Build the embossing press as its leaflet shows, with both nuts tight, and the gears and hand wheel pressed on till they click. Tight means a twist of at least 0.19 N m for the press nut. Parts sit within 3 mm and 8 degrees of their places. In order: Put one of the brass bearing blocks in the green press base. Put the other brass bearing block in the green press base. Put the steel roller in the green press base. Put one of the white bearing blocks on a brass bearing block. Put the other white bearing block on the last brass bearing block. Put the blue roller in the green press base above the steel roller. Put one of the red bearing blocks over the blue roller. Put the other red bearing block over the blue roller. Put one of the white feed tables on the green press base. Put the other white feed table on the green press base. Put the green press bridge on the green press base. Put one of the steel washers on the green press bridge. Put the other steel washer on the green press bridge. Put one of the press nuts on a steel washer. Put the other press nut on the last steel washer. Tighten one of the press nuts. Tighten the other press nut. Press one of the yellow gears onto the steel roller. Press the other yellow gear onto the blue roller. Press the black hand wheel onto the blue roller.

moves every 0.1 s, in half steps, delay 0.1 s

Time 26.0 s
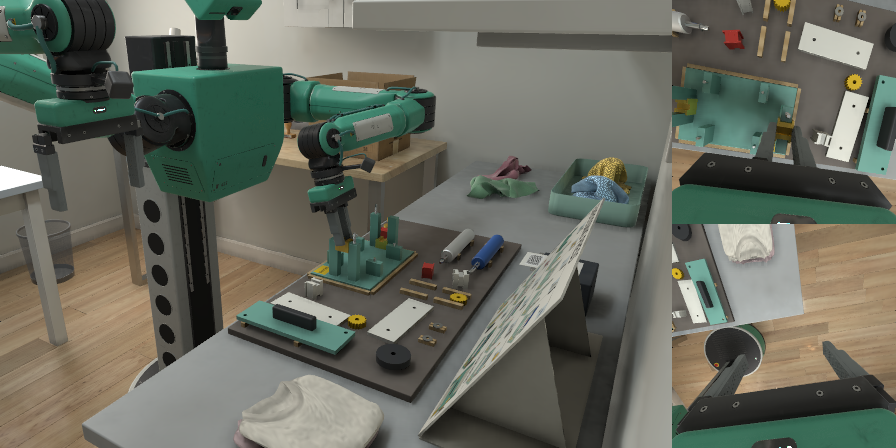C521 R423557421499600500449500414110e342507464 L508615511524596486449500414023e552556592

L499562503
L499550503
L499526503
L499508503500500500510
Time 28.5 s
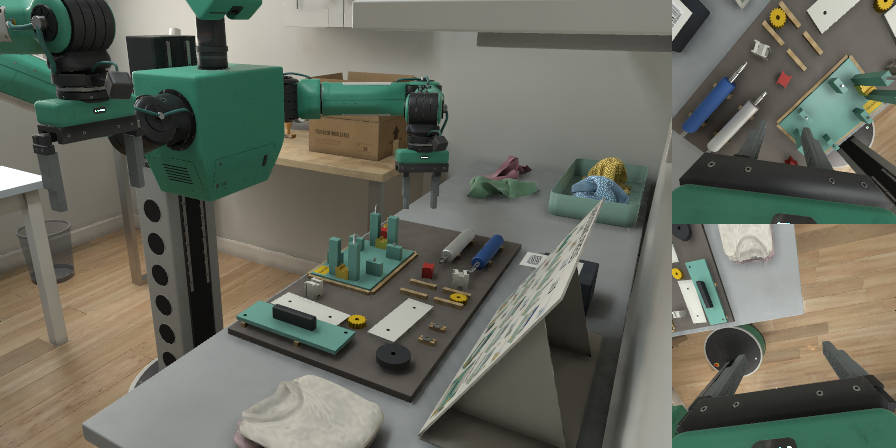C521 R423557421499600500449500414110e341507464 L554600539500599489400500499052e563552635

L605544568512568496500e500512538
L598550564511562495500
L573560546509546495500
L543568527505528497500
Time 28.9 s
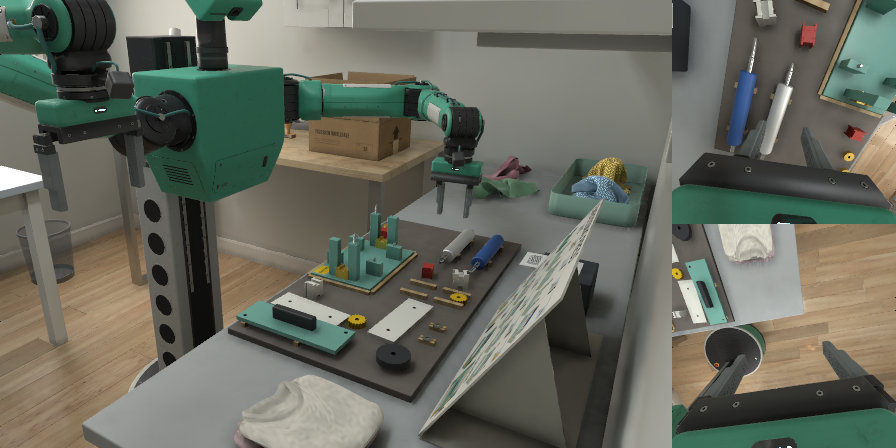C521 R423557421499600500449500414110e342507464 L575610552499600498410500543052e563555645

L518562513501514497500
L505546506
L499524503
hold
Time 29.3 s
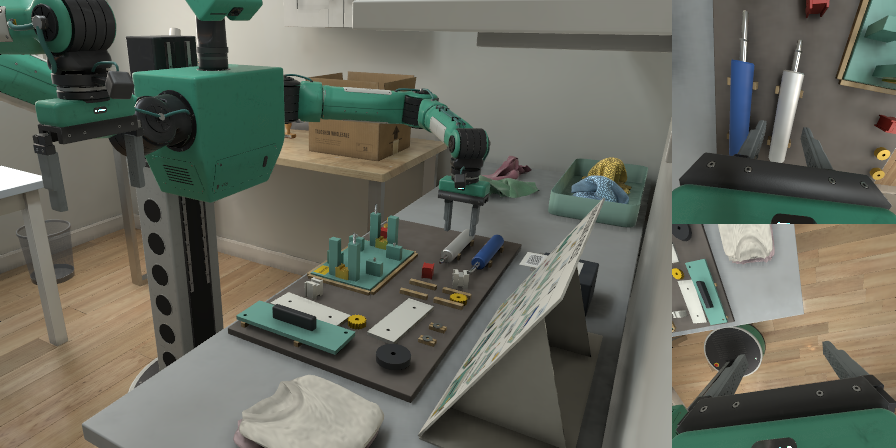C521 R423557421499600500449500414110e342507464 L579622554500600500414500551052e563561646

L498500501
hold
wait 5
L498520501502500499500
L498540501
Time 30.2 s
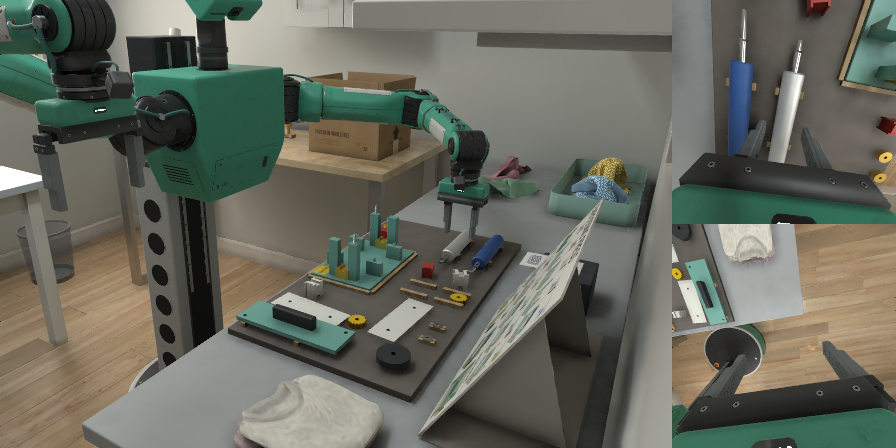C521 R423557421499600500449500414110e342507464 L579623554500600500414500551052e562562646

L499548503
L502536504499500498500e499512494
L499522503
hold
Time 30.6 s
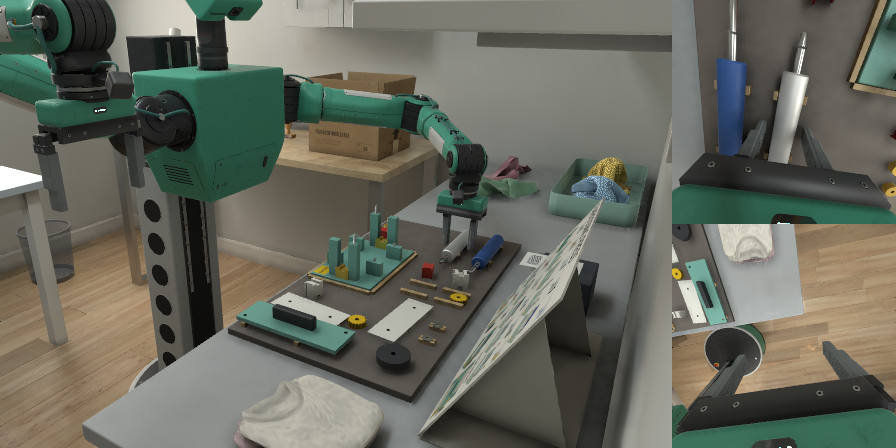C521 R423557421499600500449500414110e341507464 L579632554501600501414500551052e562565645

hold
L499498503500500500460
L499498503500500500460
L501498502500500500460
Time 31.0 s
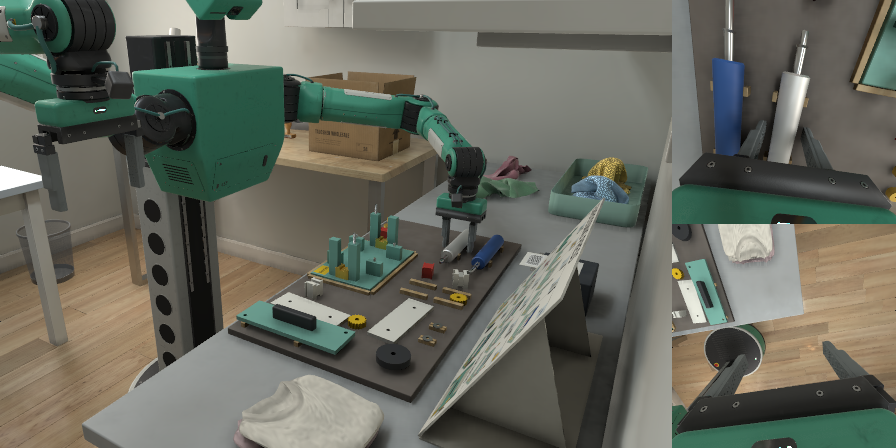C521 R423557421499600500449500414110e341507464 L578632554501600500414501551052e562565645

L499498503500500500468
hold
hold
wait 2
L499462503
